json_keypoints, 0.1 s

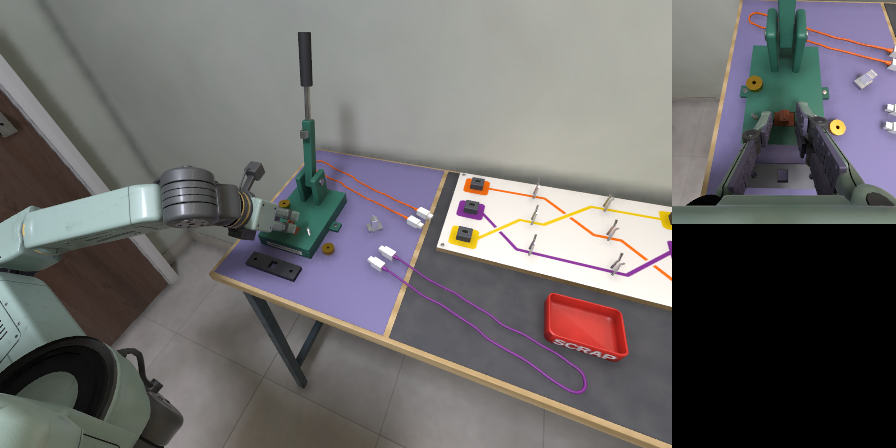R 633 -57 880, 62 -15 -77, -24 -97 1, 30. Camera 203 -301 1328, 67 21 -71, 18 -98 -11
{"arm": {"points": [558.5, -38.3, 972.5, 638.4, -32.8, 879.8, 626.7, -81.0, 880.0]}}

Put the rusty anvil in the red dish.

{"arm": {"points": [566.3, -38.7, 957.1, 646.9, -34.6, 864.9, 634.1, -82.6, 864.9]}}
